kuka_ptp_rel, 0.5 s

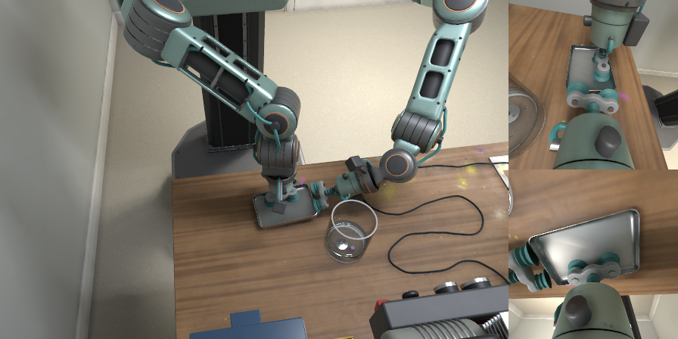R joints 90 -9 58 58 58 -21 -21, 568 48 8, -4 10 -99, 7 -99 -10, 0. L joints 83 34 56 74 3 -44 56, 584 119 26, -6 -85 -53, -99 12 -8, 40. Torso joints 690. Camera 1059 -88 790, -60 9 -80, 14 99 0

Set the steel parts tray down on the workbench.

R: PTP_REL {A1 -0.33, A2 -4.12, A3 -3.31, A4 -2.92, A5 2.17, A6 0.96, A7 0.47}
L: PTP_REL {A1 -0.10, A2 -2.19, A3 -0.49, A4 -2.58, A5 2.32, A6 -1.97, A7 2.46}
